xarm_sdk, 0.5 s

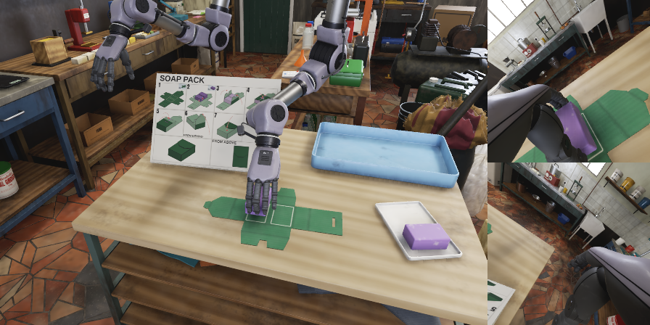R 520 -239 1125, 0 0 -100, 90 43 0, 96, tips 15 -12 123, 26 105 124, 5 106 125, -16 106 122, -40 102 103. L 427 289 911, -1 1 -100, -83 -56 0, 80, tips 15 -1 125, 25 -95 126, 5 -96 125, -15 -96 122, -37 -90 109. Base. Camera 936 801 1467, -57 -63 -53, -74 68 -1
right.set_servo_cartesian([520.5, -238.6, 1124.8, -179.9, 0.2, 115.3])
right.set_gripper_position(850)
right.move_thumb(15.0, -12.1, 123.0)
right.move_index(25.9, 105.5, 124.4)
right.move_middle(5.0, 106.4, 125.3)
right.move_ring(-16.1, 106.2, 121.7)
right.move_little(-39.7, 102.0, 103.2)
left.set_servo_cartesian([427.2, 289.3, 911.0, 179.9, 0.7, -56.1])
left.set_gripper_position(705)
left.move_thumb(14.7, -0.6, 124.9)
left.move_index(24.9, -94.9, 125.8)
left.move_middle(5.0, -95.7, 125.5)
left.move_ring(-15.2, -96.1, 121.9)
left.move_little(-37.2, -90.3, 108.6)
base.move(0.0, 0.0, 0.0)

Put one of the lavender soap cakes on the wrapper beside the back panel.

right.set_servo_cartesian([520.6, -238.6, 1124.9, -179.9, 0.2, 115.3])
right.move_thumb(15.0, -12.0, 123.1)
right.move_index(25.9, 105.4, 124.4)
right.move_ring(-16.1, 106.2, 121.8)
left.set_servo_cartesian([428.4, 288.7, 908.7, 179.8, 0.2, -55.9])
left.set_gripper_position(577)
left.move_thumb(17.7, -29.7, 123.9)
left.move_index(23.9, -78.0, 126.8)
left.move_middle(5.0, -88.1, 125.1)
left.move_ring(-15.0, -91.6, 121.8)
left.move_little(-37.6, -90.1, 108.9)
base.move(-0.1, 0.0, 0.0)
